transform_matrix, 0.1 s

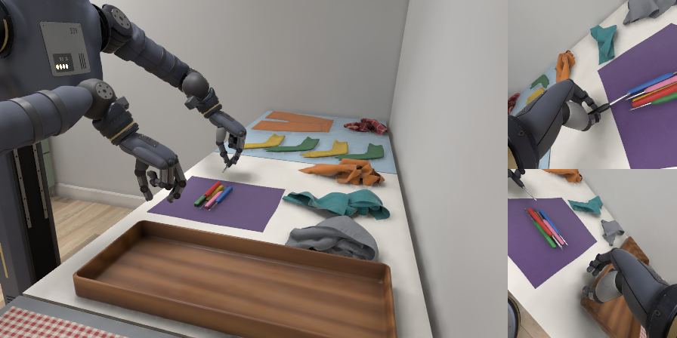R 410 -119 83, 0 0 -100, 94 34 0, 29, tips 15 25 125, 24 70 125, 7 69 126, -10 40 66, -22 39 60. L 448 209 62, 0 0 -100, -99 -13 0, 1, tips 16 -35 124, 17 -56 126, 6 -45 63, -10 -43 56, -22 -42 51. Base. Camera 781 -744 401, -25 91 -34, 96 28 4
right matrix: -0.338 0.941 0.003 0.410 0.941 0.338 -0.002 -0.119 -0.003 0.002 -1.000 0.083; gripper: 0.029; thumb: 0.015 0.025 0.125; index: 0.024 0.070 0.125; middle: 0.007 0.069 0.126; ring: -0.010 0.040 0.066; little: -0.022 0.039 0.060
left matrix: 0.132 -0.991 0.005 0.448 -0.991 -0.132 -0.003 0.209 0.003 -0.004 -1.000 0.062; gripper: 0.001; thumb: 0.016 -0.035 0.124; index: 0.017 -0.056 0.126; middle: 0.006 -0.045 0.063; ring: -0.010 -0.043 0.056; little: -0.022 -0.042 0.051
base: 0.000 0.000 0.000

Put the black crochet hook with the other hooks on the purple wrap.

right matrix: -0.338 0.941 0.003 0.410 0.941 0.338 -0.001 -0.119 -0.002 0.003 -1.000 0.083; gripper: 0.030; middle: 0.007 0.068 0.126; little: -0.021 0.039 0.060
left matrix: 0.097 -0.995 0.004 0.452 -0.995 -0.097 -0.003 0.170 0.003 -0.004 -1.000 0.060; gripper: 0.000; thumb: 0.017 -0.046 0.121; index: 0.018 -0.045 0.122
